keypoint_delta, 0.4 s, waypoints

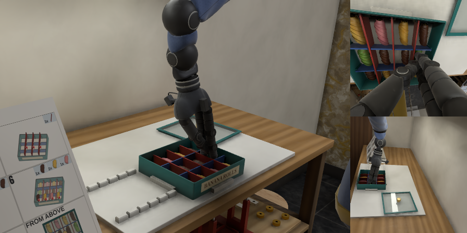R 94 470 1035, 25 97 1, 66 -18 73, 0, tips 0 25 174, 15 26 191, -15 29 192. Base. Camera 533, 2 34 94, 100 -5 0

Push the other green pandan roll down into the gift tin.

R509482496487503512487503512t500523484i500488498m500487498 B500500500
